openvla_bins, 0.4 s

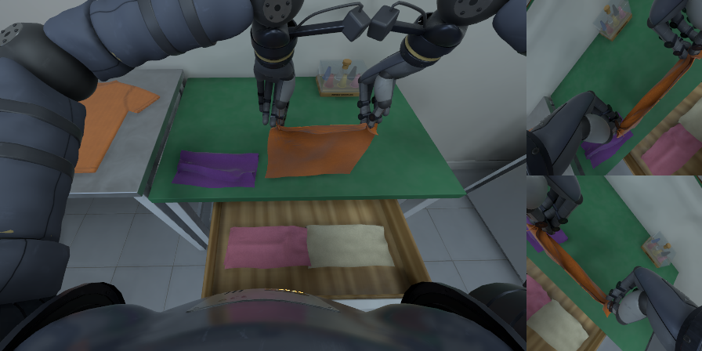R 222 -116 418, 8 79 60, -22 -57 79, 0, tips 14 38 122, 21 50 126, 3 54 124, -13 47 122, -27 49 110. L 32 -114 417, -7 80 60, -18 58 -79, 0, tips 19 -50 119, 22 -57 127, 5 -39 121, -12 -47 122, -28 -83 110. Base. Head 0 57. Camera 1264, 0 -54 -84

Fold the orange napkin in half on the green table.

129 146 116 119 131 127 0 128 128 128 128 128 128 128 127 127 128 128 128 128 128 128 129 147 116 120 128 128 0 128 128 128 128 128 128 128 128 128 128 128 128 128 128 128 128 128 128 128 128
